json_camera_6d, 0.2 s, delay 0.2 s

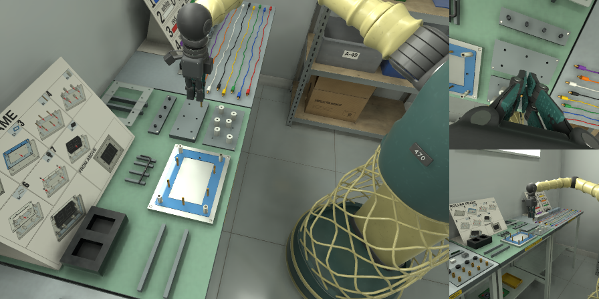R -89 -172 893, -6 62 78, 22 -75 62, 5. Base. Camera 1568, 6 -63 -77
{"arm": {"position": [-0.089, -0.172, 0.893], "rotation": [-0.974, -0.209, 0.093, 0.221, -0.753, 0.619], "gripper": 0.005}, "base": [0.000, 0.000, 0.000]}

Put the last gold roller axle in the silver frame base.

{"arm": {"position": [-0.087, -0.095, 0.831], "rotation": [-0.974, -0.209, 0.092, 0.220, -0.750, 0.624], "gripper": 0.000}, "base": [0.000, 0.000, 0.000]}
